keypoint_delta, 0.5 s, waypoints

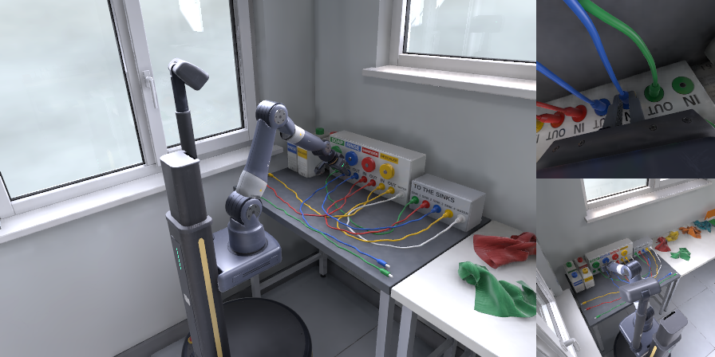R 316 754 1640, 55 74 39, -57 0 82, 14. Base. Camera 812, -3 42 91, 100 6 0

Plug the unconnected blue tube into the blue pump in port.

R512502508497493514513493492 B500500500
